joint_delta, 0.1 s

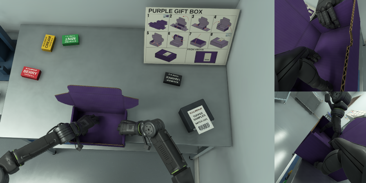R joints 75 38 -78 71 119 -62 -62, 588 -116 872, 3 18 -98, 11 98 18, 4, tips 13 30 103, 18 45 105, 4 47 105, -11 50 102, -24 55 91. L joints 91 29 -102 84 81 -42 18, 606 42 865, 1 -1 -100, -74 68 -1, 69, tips 13 1 105, 17 -81 105, 3 -81 106, -11 -81 102, -23 -80 90. Torso joints 638. Base. Camera 325 -182 2160, 34 1 -94, 5 -100 1

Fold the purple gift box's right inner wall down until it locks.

R460500524479529515451496t503519492i499490495m500493497r501498499l500500500 L491492497486506500492498t502497500i500500500m501500501r500500500l500499500 T499 B500500500
